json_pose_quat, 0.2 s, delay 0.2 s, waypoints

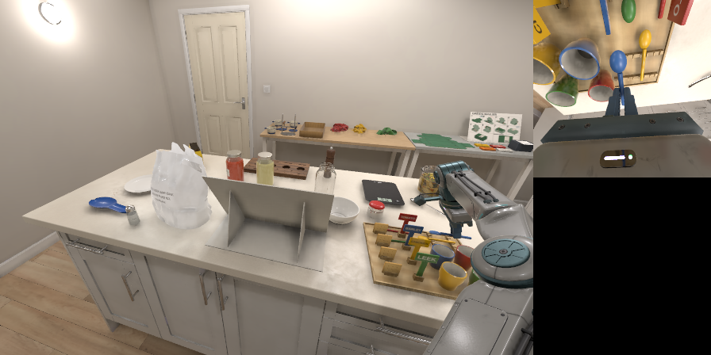R 522 -529 102, -8 -36 -93, 93 -36 6, 7. Base. Head -6 27. Camera 15 140 601, 88 -9 -46, -10 -99 0
{"arm": {"position": [0.522, -0.529, 0.102], "rotation": [0.130, 0.812, 0.553, -0.138], "gripper": 0.007}, "base": [0.000, 0.000, 0.000], "head": [-0.104, 0.476]}

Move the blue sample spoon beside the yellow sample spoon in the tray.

{"arm": {"position": [0.546, -0.539, 0.050], "rotation": [0.133, 0.809, 0.556, -0.140], "gripper": 0.000}}
